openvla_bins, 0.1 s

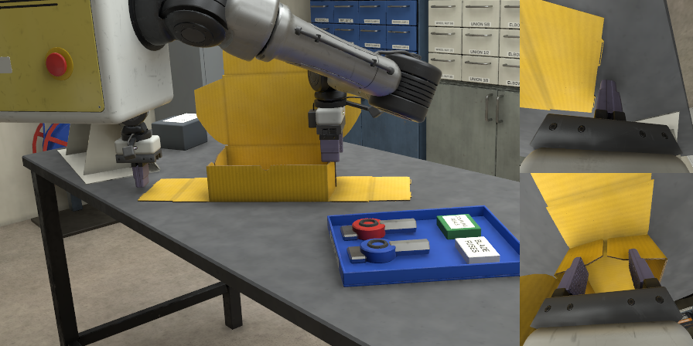R 159 -47 1521, 7 96 29, -21 29 -93, 66. L -278 17 1635, 7 96 28, -98 1 21, 0. Base. Camera 484, -7 -96 -28

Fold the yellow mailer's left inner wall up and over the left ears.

128 128 128 128 128 128 179 129 130 129 128 128 128 3 128 128 128
